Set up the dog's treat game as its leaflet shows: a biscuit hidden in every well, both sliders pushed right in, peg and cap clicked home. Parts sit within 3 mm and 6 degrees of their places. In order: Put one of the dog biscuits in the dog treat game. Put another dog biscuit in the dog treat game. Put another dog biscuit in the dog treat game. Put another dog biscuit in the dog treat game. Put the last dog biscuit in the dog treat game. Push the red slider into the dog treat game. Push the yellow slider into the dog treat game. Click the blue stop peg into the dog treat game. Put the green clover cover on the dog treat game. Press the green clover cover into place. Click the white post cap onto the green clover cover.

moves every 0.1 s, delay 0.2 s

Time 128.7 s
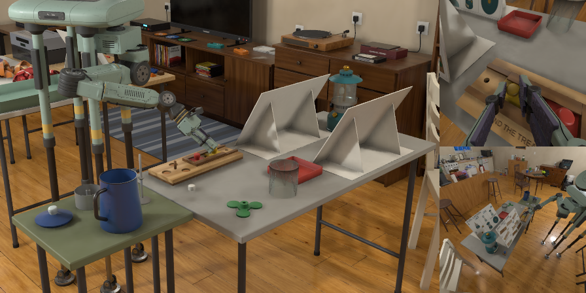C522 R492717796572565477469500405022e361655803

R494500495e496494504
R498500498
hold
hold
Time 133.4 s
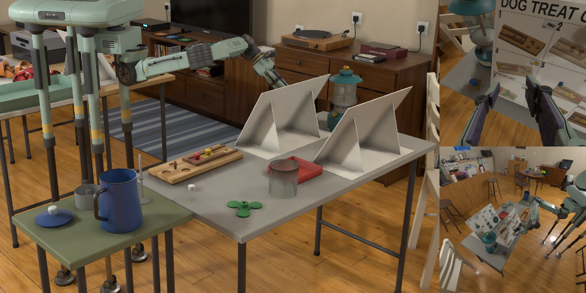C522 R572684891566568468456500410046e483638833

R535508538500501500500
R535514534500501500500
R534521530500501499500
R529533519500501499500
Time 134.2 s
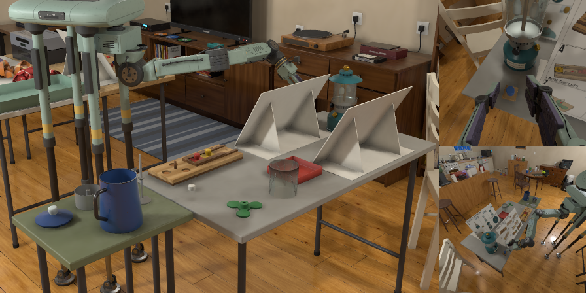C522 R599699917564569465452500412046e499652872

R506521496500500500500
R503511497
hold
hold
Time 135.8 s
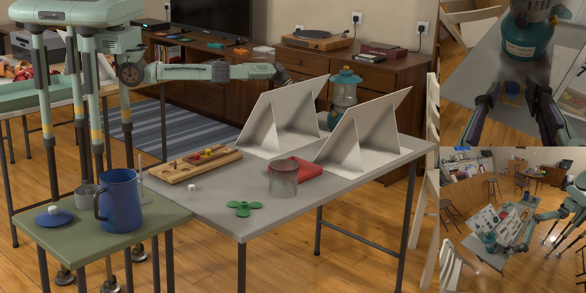C522 R605721915564569465452500412045e500665876

hold
hold
hold
hold
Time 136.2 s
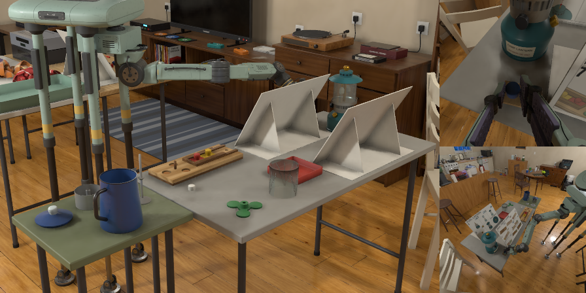C522 R605721915564569465452500412024e500665876

hold
hold
R500489500
R500476500
R500463500500501500500
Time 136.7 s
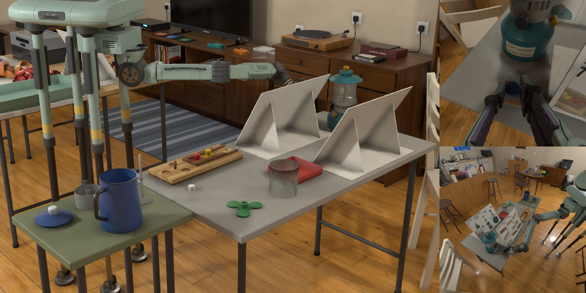C522 R605721915564569465452500412024e500665876

R499455499500502500500
R494451496500502500500
R488451491500502500500
R476461482500502500500
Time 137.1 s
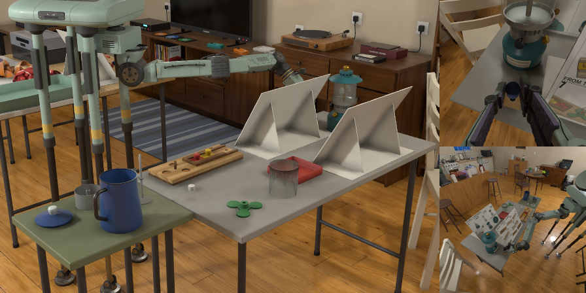C522 R605707915563569464451500413024e500658876

R466474475500503500500
R460483470500503501500e487477454
R457489469500503501500
R457494469500503501500
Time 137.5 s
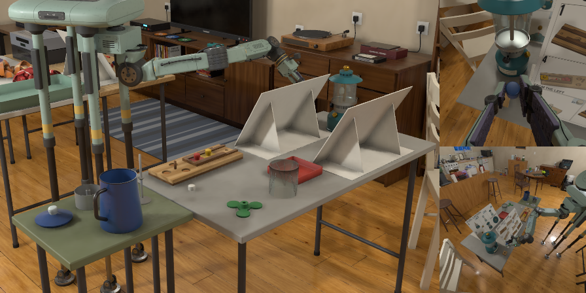C522 R596690908563568463448501414024e497647863

R457497468500503501500
R456499468500503501500
R455500467500503501500
R456501467500503501500
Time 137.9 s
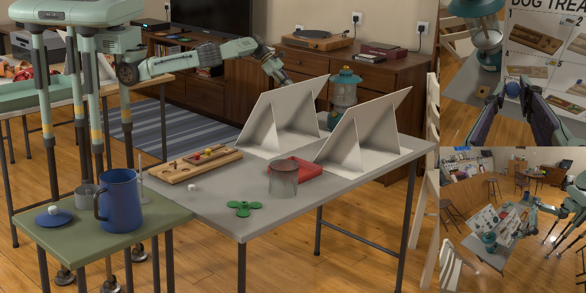C522 R577686895562568461446501416024e489639844

R457501466500503501500
R458502465500503501500
R459501464500503501500
R460501462500503501500
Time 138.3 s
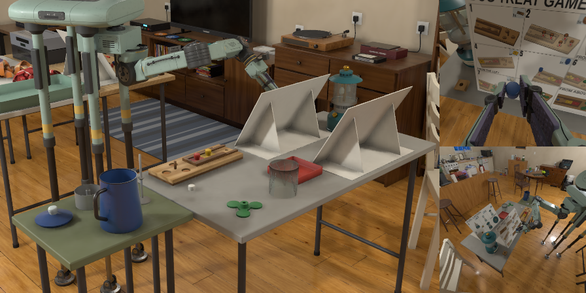C522 R558686881561568459443501418024e478636827

R462501462500503501500
R463501460500503501500
R465501459
R467501457500502501500
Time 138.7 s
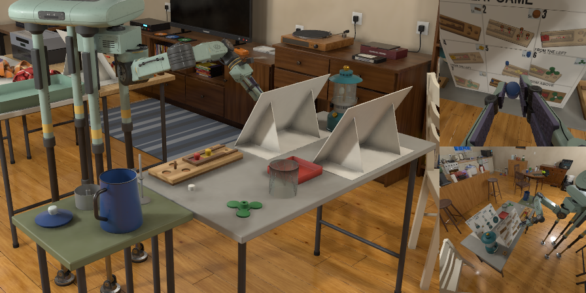C522 R540686865559568457440501420024e462634812

R469501456500503500500
R472502454
R475501454500502501500
R475502452500503501500
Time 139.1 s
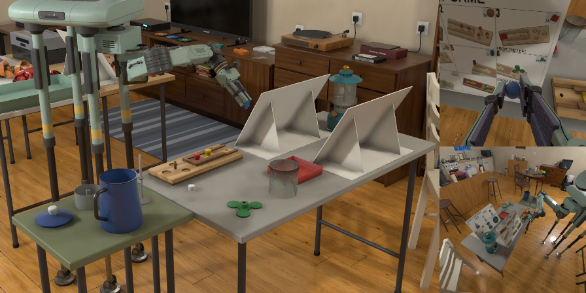C522 R525686847557568455438501422024e441635799

R476505452500503500500
R477510453500503500500e442513491
R478517456500503500500e449514496
R482529464e460519497
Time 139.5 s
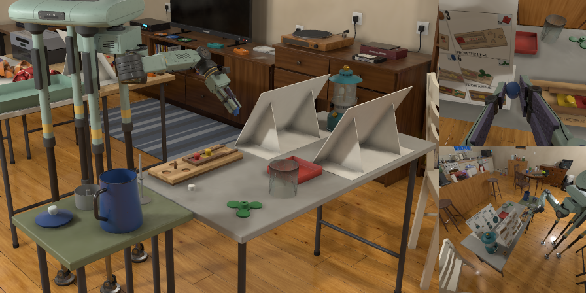C522 R514687826555569453435500424024e416639792

R488539475500502500500
R494544488500502500500
R498544497500502500500
R500534501
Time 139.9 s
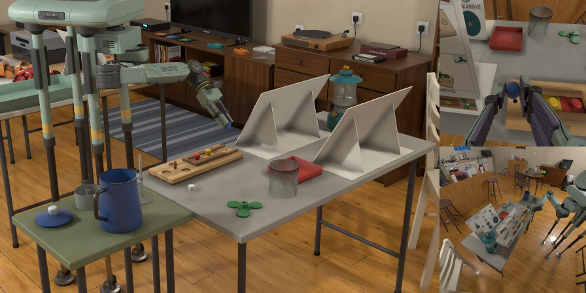C522 R507699811554569451433501426024e399648791

R500522501
R499511501
hold
hold
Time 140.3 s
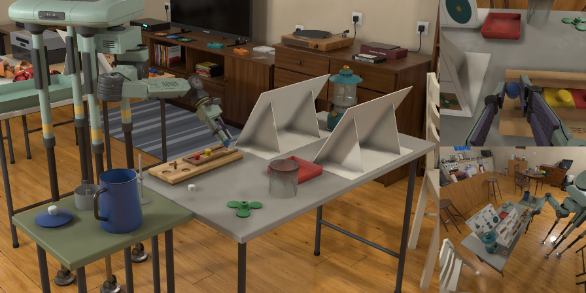C522 R506714810553569450431501427024e400657789

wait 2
R501500500
R501501500
R500503500
R500504500
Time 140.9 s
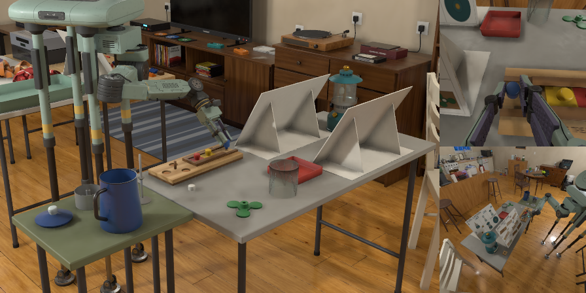C522 R506715810553569450431501427024e401657789

R500505500
R500505500e504499501
R500505500
R500506500
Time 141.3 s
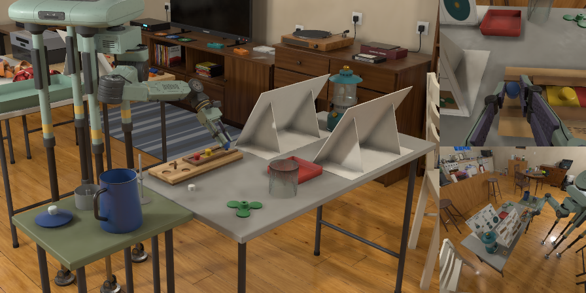C522 R506716810553569450431501427024e401658789

R500508500
R500508500
R500509500
R501510500
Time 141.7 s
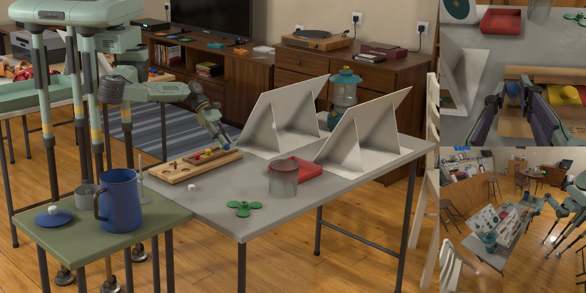C522 R506718810554568450431501427024e401658789

R501511500
R500510500
R500512500
R501501500501500501500
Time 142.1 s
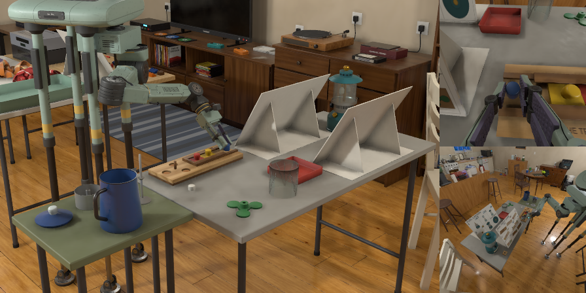C522 R506719810554568450431501427024e402660789

hold
hold
hold
hold
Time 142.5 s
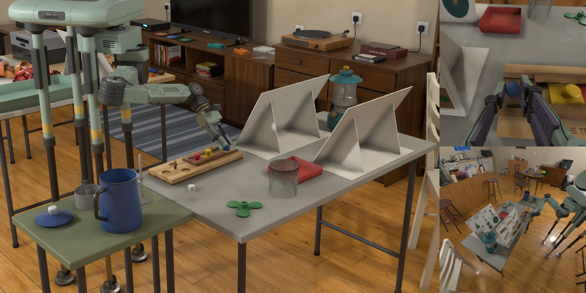C522 R506719810553568450431500427024e402660789

hold
R500498500501500501500
R500497500
R500496500
hold
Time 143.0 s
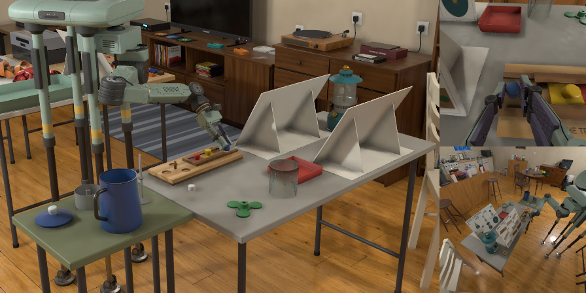C522 R506719810553569450431500427024e402659789

hold
hold
R500500500500500500517
hold
R500500500
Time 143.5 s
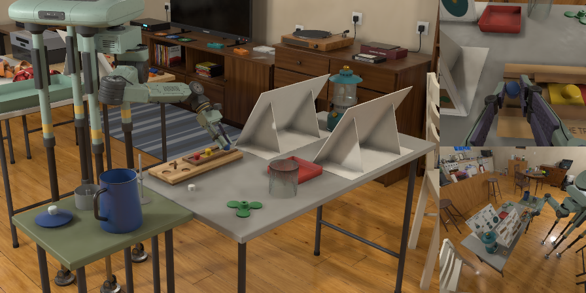C522 R506719810552569451431500427024e402659789

hold
hold
hold
hold
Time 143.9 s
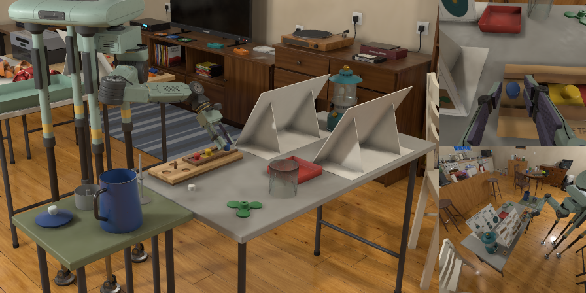C522 R506719810552569451431500427041e402659789

hold
R500490500
R500479498
R501475487
R502478473500500500506
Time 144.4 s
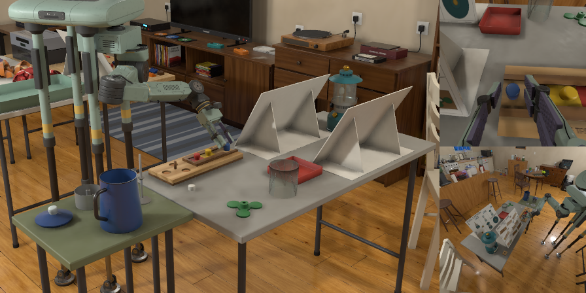C522 R506716810552569451431500427041e402658789

R503485459e477487505
R504492452500499499500e476493505
R505497450e481499504
R504498449499499499500e484502503
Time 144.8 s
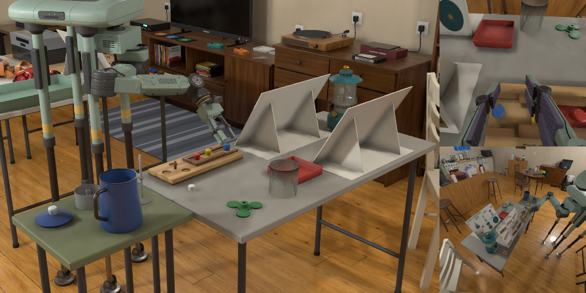C522 R507708797552569451431500427047e395652790

R504499449e489501502
R504500448e494499502
R504500448
R504500450500499499500
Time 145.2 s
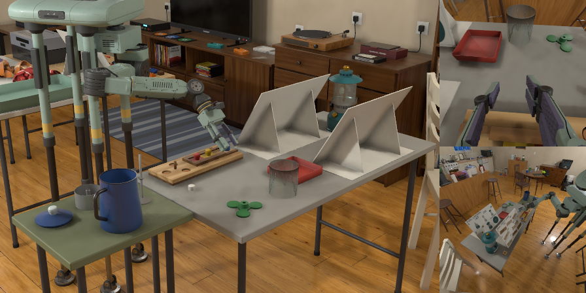C522 R509707775554569451432500427047e388652792

R504500450
R504501449499499500500
R505501450e511501497
R505501450e513501497
